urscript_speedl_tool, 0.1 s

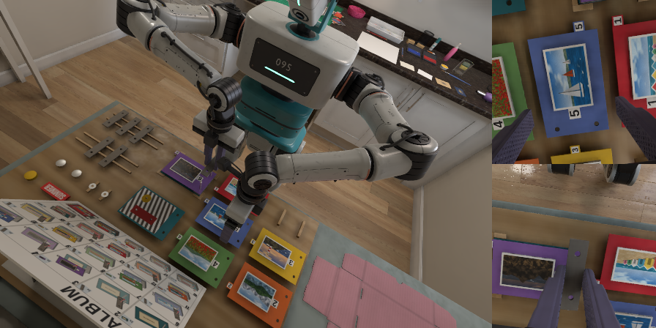R 34 591 433, 2 100 0, 88 -1 -48, 23. L 116 623 267, 0 100 0, 48 0 88, 108. Camera 684, 18 78 59, 97 -23 0

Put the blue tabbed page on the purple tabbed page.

speedl(in_tool([-0.072, -0.002, 0.015, 0.00, 0.00, 0.00]), a=5) # right
rq_move(255) # right
speedl(in_tool([0.000, 0.000, 0.000, 0.00, 0.00, 0.00]), a=5) # left
rq_move(40) # left
